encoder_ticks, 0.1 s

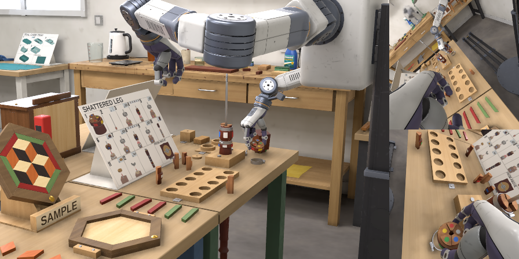R joints 14 63 -41 95 84 -51 -40, 416 -337 58, -19 -6 -98, 58 80 -16, 32, tips 15 15 125, 15 79 125, 6 45 63, -10 42 56, -22 41 51. L joints 50 82 -42 111 -59 83 116, 400 330 370, 0 0 -100, 3 100 0, 23, tips 16 -21 107, 17 -73 108, 6 -44 74, -10 -40 66, -21 -39 59. Torso joints 818. Base. Camera -315 1531 587, 46 -86 -23, -88 -47 0
2206,2765,1583,3133,3002,1473,1594,32,15,15,125,15,79,125,6,45,63,-10,42,56,-22,41,51,2614,2976,1573,3312,1378,2994,3371,23,16,-21,107,17,-73,108,6,-44,74,-10,-40,66,-21,-39,59,818,0,0,2048

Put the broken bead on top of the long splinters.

2201,2804,1609,3181,3012,1479,1702,17,16,33,122,17,61,122,6,45,63,-11,42,56,-21,41,51,2614,2976,1573,3312,1378,2994,3370,23,17,-20,106,17,-73,108,7,-44,74,-10,-40,66,-21,-39,59,818,0,0,2048
